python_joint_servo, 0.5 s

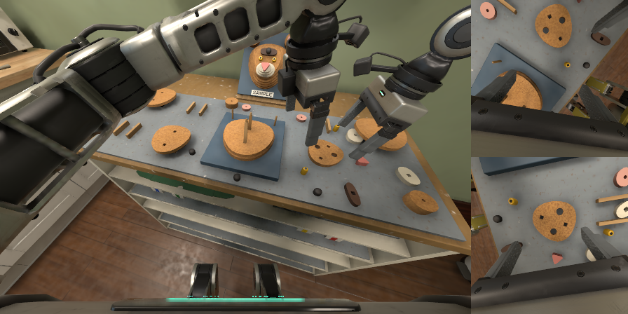R joints 113 70 -105 112 107 -83 -37, 399 -277 94, 4 21 -98, 98 -20 0, 105. L joints 92 -6 -71 78 88 -97 1, 398 -140 141, 2 -20 -98, -99 -12 0, 110. Torso joints 345. Base. Head 0 50. Camera 117 0 353, 64 0 -77, 0 -100 0
right.servo_j([1.967, 1.226, -1.833, 1.961, 1.866, -1.452, -0.653])
right.gripper.move(0.105)
left.servo_j([1.599, -0.110, -1.235, 1.353, 1.527, -1.698, 0.009])
left.gripper.move(0.110)
torso.move(0.345)
base.move(0.000, 0.000, 0.000)
head.move(0.001, 0.872)

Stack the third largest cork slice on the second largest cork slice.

right.servo_j([1.967, 1.225, -1.833, 1.961, 1.866, -1.453, -0.652])
left.servo_j([1.599, -0.108, -1.235, 1.356, 1.527, -1.698, 0.010])
base.move(0.000, 0.000, -0.298)
